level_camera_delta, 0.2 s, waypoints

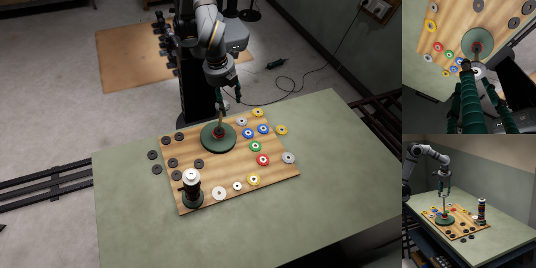R 103 649 580, 25 97 3, -96 25 -12, 67. Base. Camera 914, 0 83 56, 100 0 0

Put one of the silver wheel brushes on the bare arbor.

R500504500500500500496 B500500500
